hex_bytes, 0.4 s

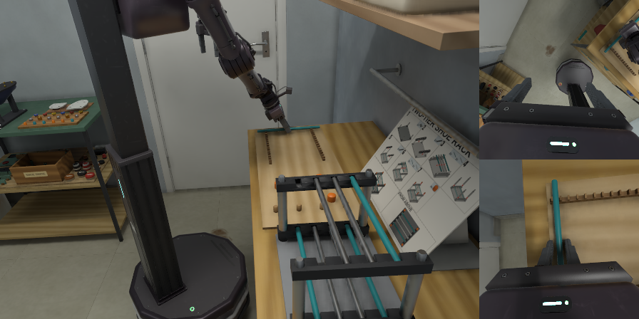R 156 606 1301, 48 88 0, 0 0 -100, 23. L -150 301 1467, 0 100 0, 56 0 -83, 110. Base. Camera 634, -4 49 87, 100 8 0

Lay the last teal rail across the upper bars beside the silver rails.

8048028027F78007FCECA800800800800800800000800800800
